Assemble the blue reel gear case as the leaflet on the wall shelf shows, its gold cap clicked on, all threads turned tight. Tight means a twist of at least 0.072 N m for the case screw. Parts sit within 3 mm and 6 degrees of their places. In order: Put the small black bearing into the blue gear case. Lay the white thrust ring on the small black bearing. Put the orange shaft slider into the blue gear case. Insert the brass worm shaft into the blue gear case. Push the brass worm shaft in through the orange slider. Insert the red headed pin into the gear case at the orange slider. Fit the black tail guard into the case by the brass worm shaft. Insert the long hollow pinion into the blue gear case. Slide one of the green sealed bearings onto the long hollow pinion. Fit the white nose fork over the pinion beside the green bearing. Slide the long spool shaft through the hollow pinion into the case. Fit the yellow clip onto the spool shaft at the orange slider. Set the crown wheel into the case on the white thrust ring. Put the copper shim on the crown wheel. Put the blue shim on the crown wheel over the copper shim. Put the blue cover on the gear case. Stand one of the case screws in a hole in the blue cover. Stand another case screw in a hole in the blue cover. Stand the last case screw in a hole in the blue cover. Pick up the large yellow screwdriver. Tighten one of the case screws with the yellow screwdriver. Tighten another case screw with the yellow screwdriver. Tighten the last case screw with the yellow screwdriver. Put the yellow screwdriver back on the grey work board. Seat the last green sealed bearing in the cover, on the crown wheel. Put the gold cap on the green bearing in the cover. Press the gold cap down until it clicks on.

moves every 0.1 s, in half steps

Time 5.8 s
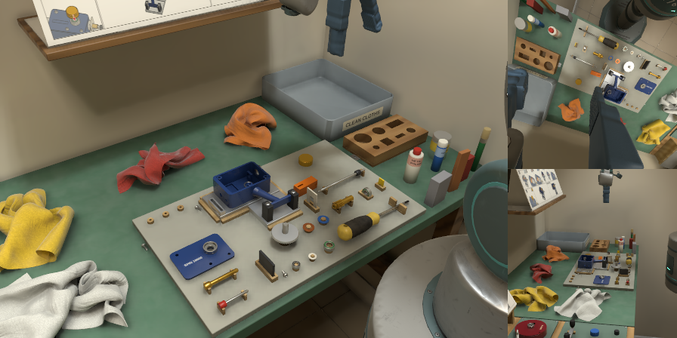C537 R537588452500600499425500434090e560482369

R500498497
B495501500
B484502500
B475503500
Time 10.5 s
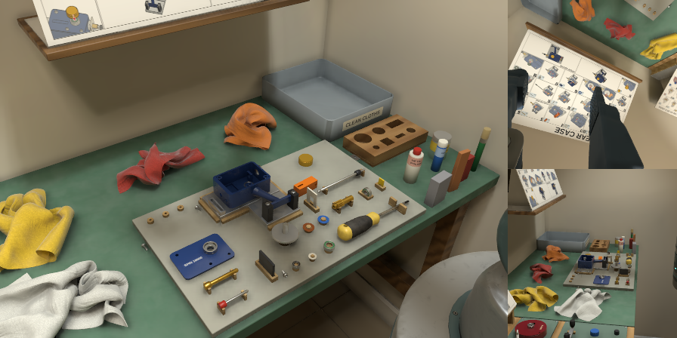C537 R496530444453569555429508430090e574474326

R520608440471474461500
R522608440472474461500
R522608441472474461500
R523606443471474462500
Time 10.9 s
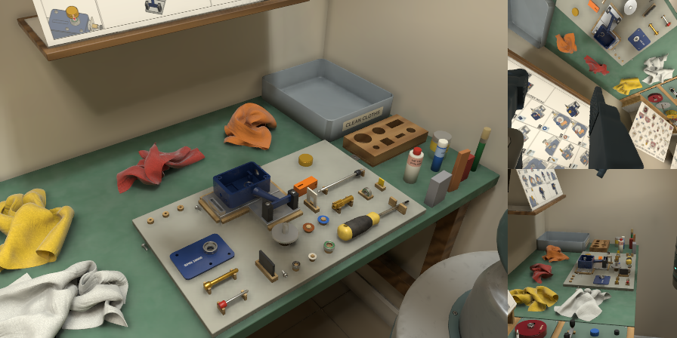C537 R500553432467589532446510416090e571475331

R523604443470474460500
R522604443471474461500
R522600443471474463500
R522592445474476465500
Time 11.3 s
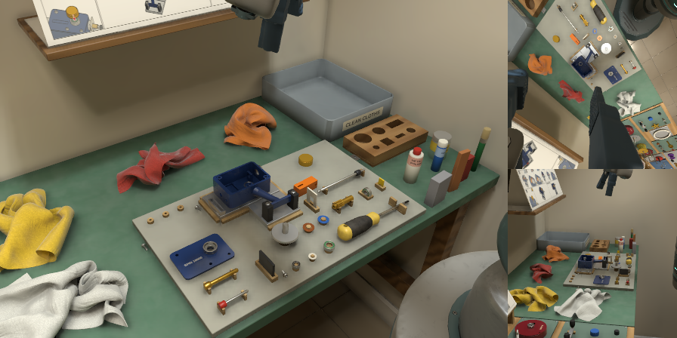C537 R505575420489599508466504406090e563477341

R517568459481482473500
R512542473488490483500
R508518485493496492500
hold
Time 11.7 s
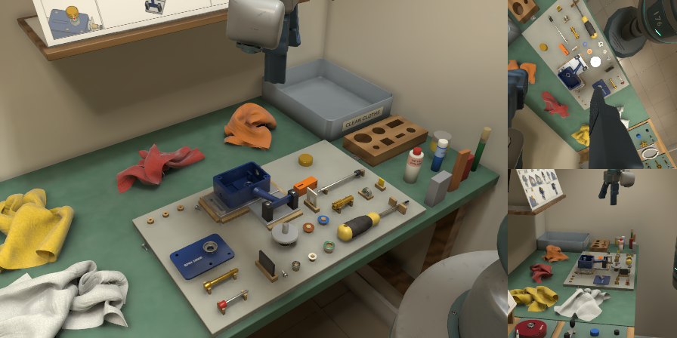C537 R507584416500600500473500404090e558479346

hold
hold
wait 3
R501504498e497508503
R501516498e497520503
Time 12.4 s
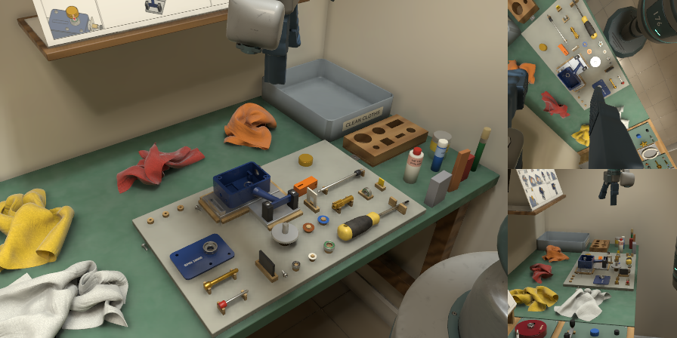C537 R507585416500600500472500404090e558479346

R501530498e497534503
R500542500e497542505
R502552499e496546507
R501550498e495546506
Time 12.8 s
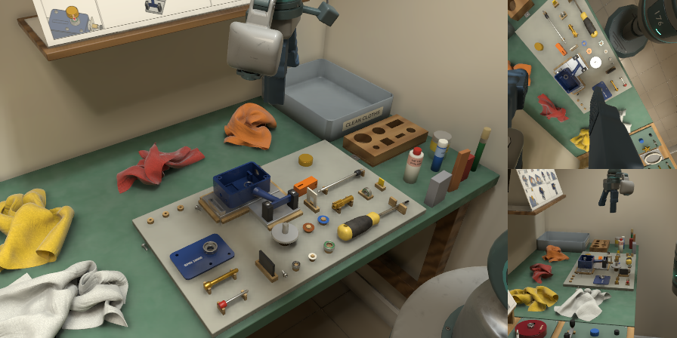C537 R507594416500600500472500404090e558487347

R501544498e497544503
R501538498e499544502
R501538498e499544502
R501540498e499544502
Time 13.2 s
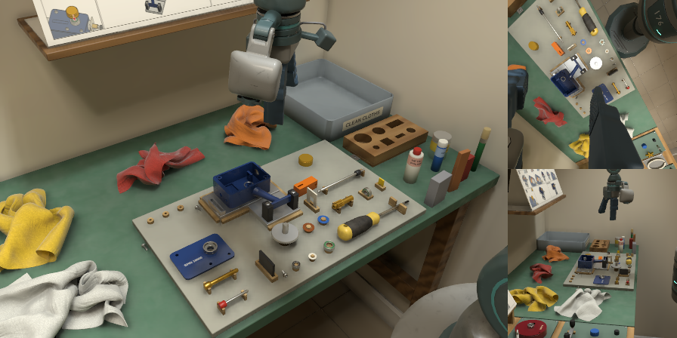C537 R507603416500600500472500404090e558496347

R501540498e497544503
R501538498e499544502
R501538498e499544502
R500542500e497544503
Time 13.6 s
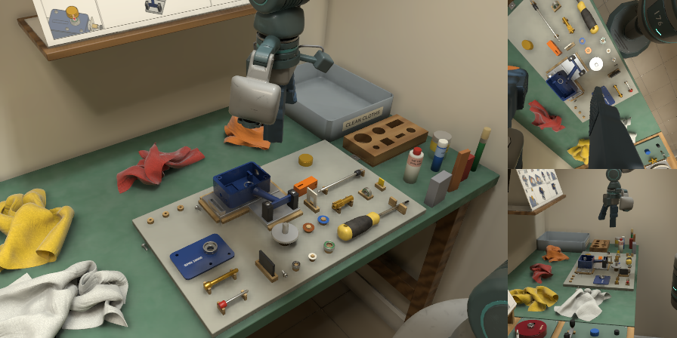C537 R507612416500600500472500404090e558505347

R500540500e497544503
R501538498e499544502
R501530498e501542498
R501518498e502532499
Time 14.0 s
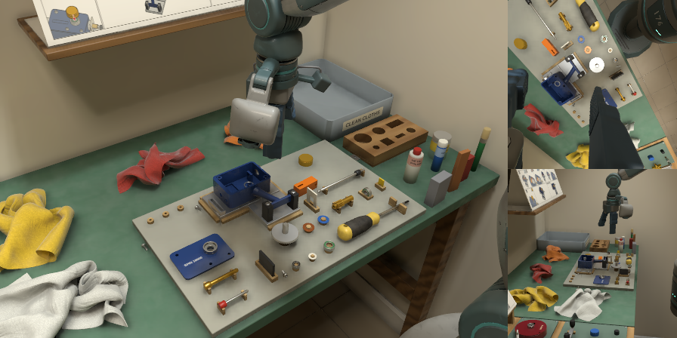C537 R507620416500600500472500404090e558514347

hold
hold
hold
hold
hold
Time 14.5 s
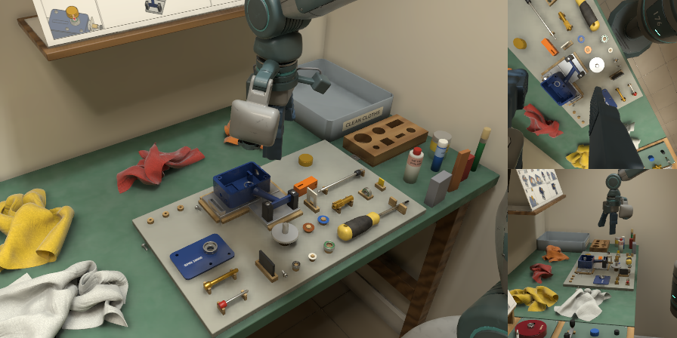C537 R507620416500600500472500404090e558516346

R504512491498490499481
R509528481496478499461
R514552467491460498500
R522570457489446496463
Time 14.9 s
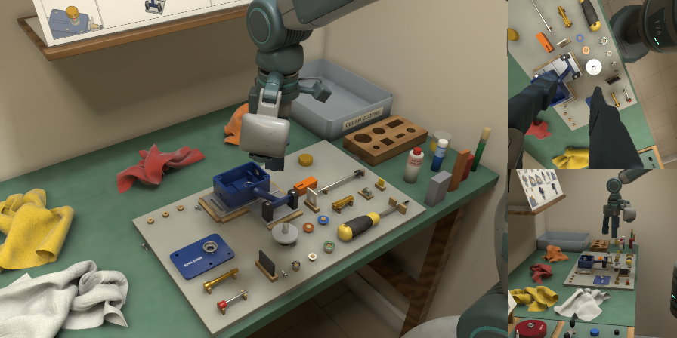C537 R508626412501600497488497401051e557516347

R524584451487436496500
R525588448486432496486
R526588444484432494500
R527588445485432494500
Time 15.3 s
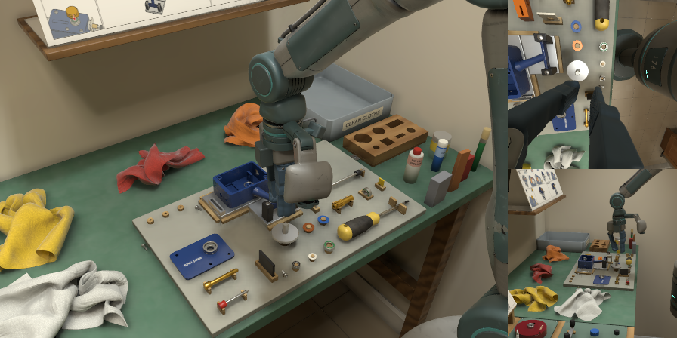C537 R513645402508599488535486407023e552518352

R527584448485434495500
R525578452487438495500
R517558463489454498500
R512538476493470499500
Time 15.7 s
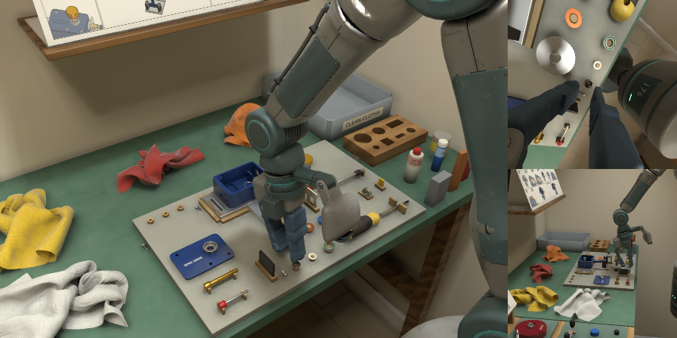C537 R518661392517597484570476432023e545523358

R507516487497486500500
R503504494
hold
hold
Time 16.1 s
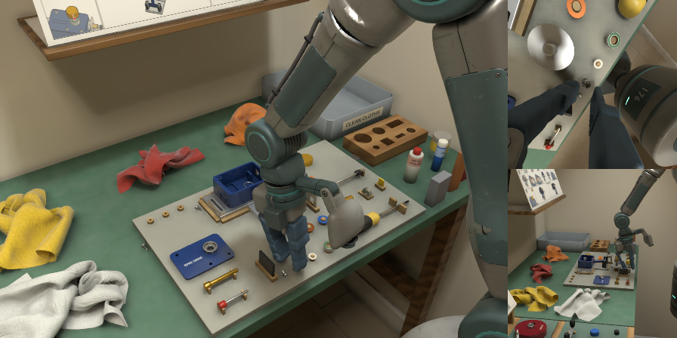C537 R519663391518597484574475437023e544523359

hold
hold
hold
R500498500
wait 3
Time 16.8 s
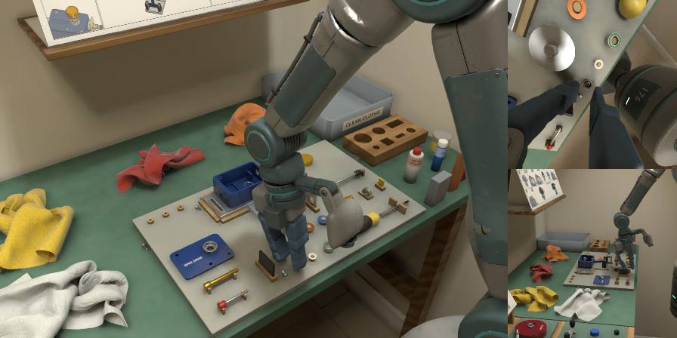C537 R518663391518597484574475437023e543524359

R501496499500506500500
R501496499500514500500
R499496499500526500500
R497496497500534500500
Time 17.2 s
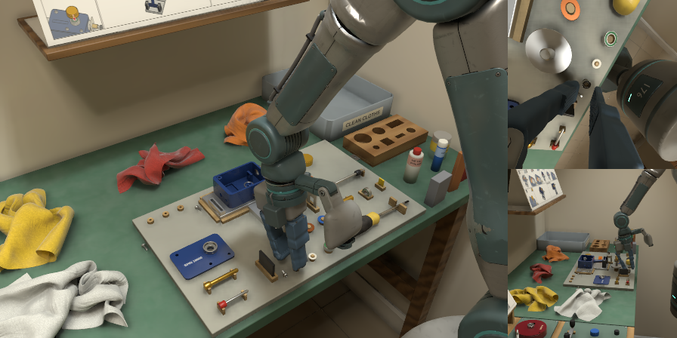C537 R518663391517597482567475430023e544524360

R497498497500530500500
R500498497500520500500
R500498497500510500500
R501498498
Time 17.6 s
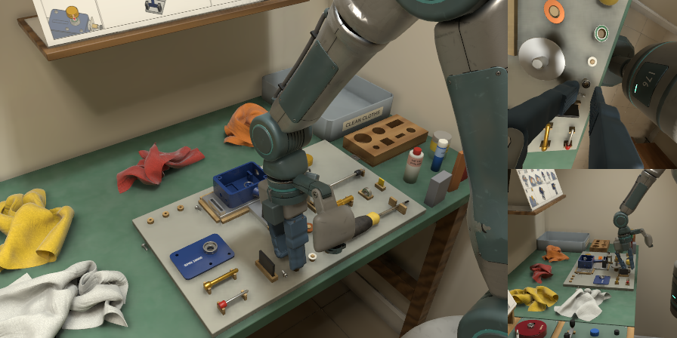C537 R518663391514597480554475420023e545524360

hold
hold
hold
R501502498
R501508498
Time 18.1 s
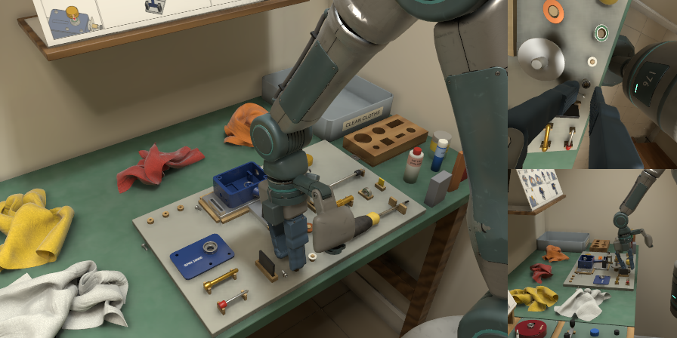C537 R518664391514597480554475420023e545524361

R501518498
R499522497
R499522497
R501516498
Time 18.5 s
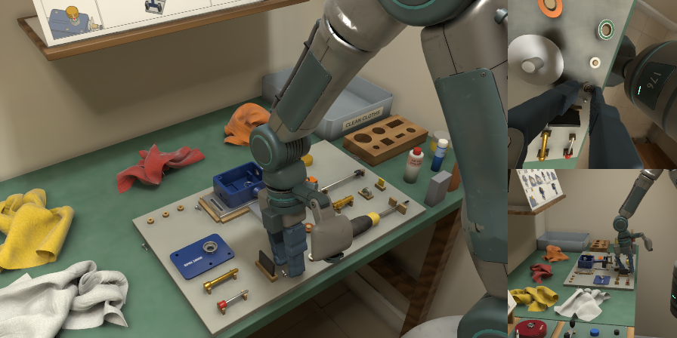C537 R517668390514597479554475420023e542526363

R502508501
hold
R500498500
R500498500500500500489
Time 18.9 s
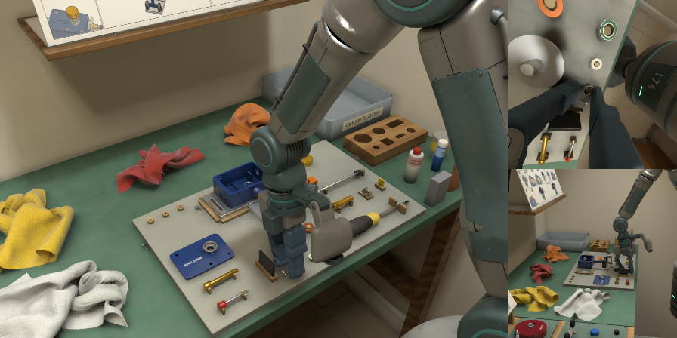C537 R517669391514597480554475420023e542526364

hold
R501498498
hold
hold
hold
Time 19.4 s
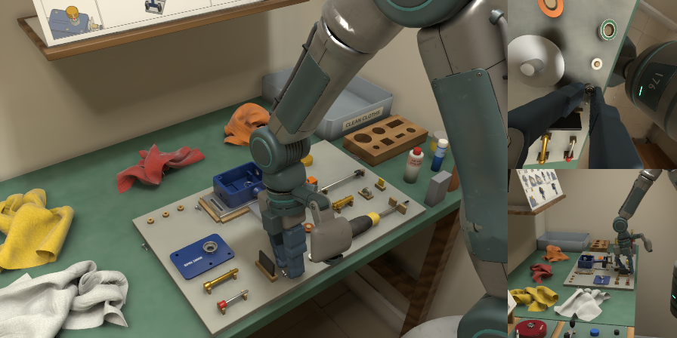C537 R517669391514597479554475420015e541526364

R501494498
R500488500
R498474506500494500500
R494460520500488500500
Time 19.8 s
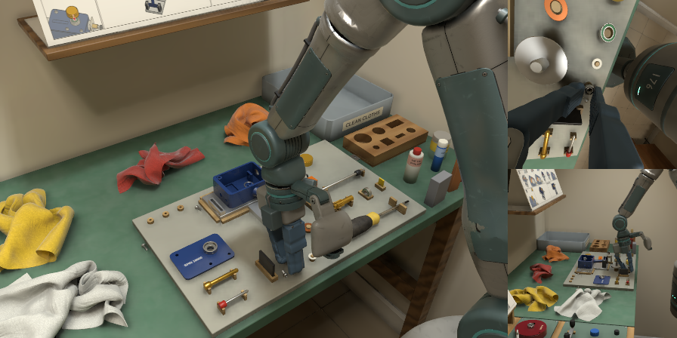C537 R517667391514597480556475421015e542526363

R486448546502474501500
R478446573502460501500
R471452592501448498500
R467464603500442497500
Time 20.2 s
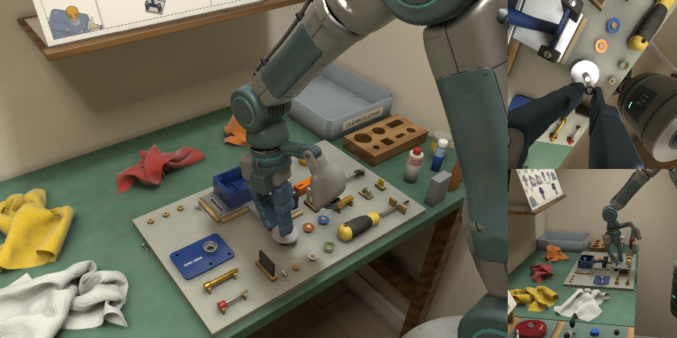C537 R512656408520597485578475442015e543526364

R466476610500438500500
R464484613501438502500
R464488615503438501500
R465492611502438499500
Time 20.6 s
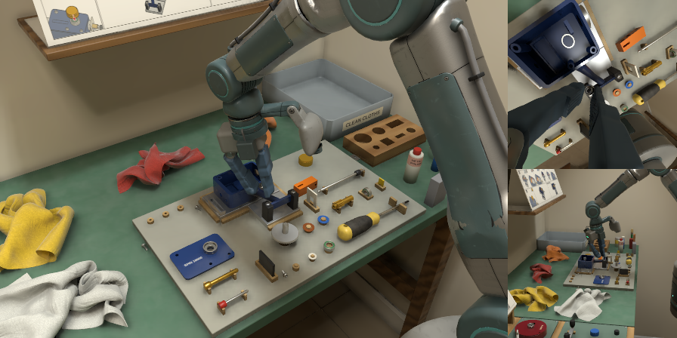C537 R504652432524597494595475482015e537533373

R469500598502444499500
R472508581502454502500
R483512551504470502500
R492514524504486500500
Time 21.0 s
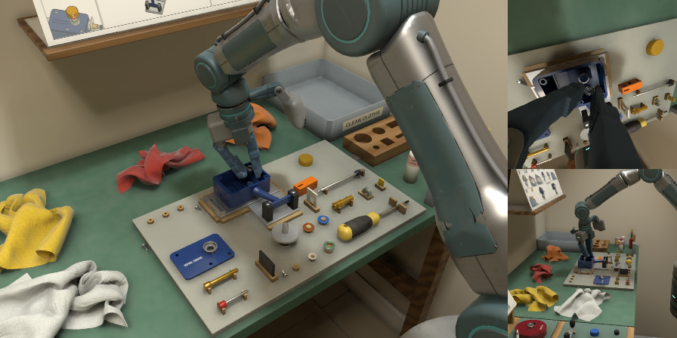C537 R499655447525597501596475510015e532541380

hold
R500502500
hold
hold
hold
